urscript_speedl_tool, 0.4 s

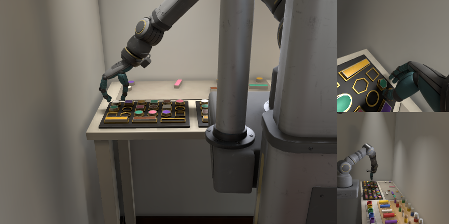R -163 384 943, -1 100 0, -100 -1 -2, 27, tips 12 19 104, 18 59 105, 3 59 105. Base. Camera 430, -1 42 91, 100 2 0

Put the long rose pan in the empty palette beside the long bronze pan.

speedl(in_tool([-0.165, -0.154, -0.010, 0.02, 0.01, 0.22]), a=5)
rq_move(171)
set_thumb([0.000, 0.000, 0.000])
set_index([0.000, 0.000, 0.000])
set_middle([0.000, 0.000, 0.000])
set_base([0.000, 0.000, 0.000])
